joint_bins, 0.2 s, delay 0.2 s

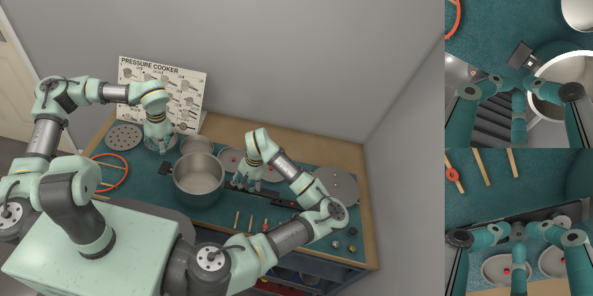R joints 73 52 -66 116 -142 130 149, 442 -265 132, 0 0 -100, 71 70 0, 21, tips 0 -19 146, 16 9 146, -16 9 146. L joints 101 23 -87 106 -117 116 17, 444 62 226, 0 0 -100, 89 -46 -1, 13, tips 0 15 147, 12 -7 146, -12 -7 146. Torso joints 304. Base. Camera -120 -245 976, 64 10 -76, 24 -97 7

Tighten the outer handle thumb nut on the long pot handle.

135 130 119 127 138 118 80 46 128 129 128 127 127 128 129 128 128 128 128 128 128 128 128 128 23 128 128 128 128 128 128 128 128 128 128 128 128 128
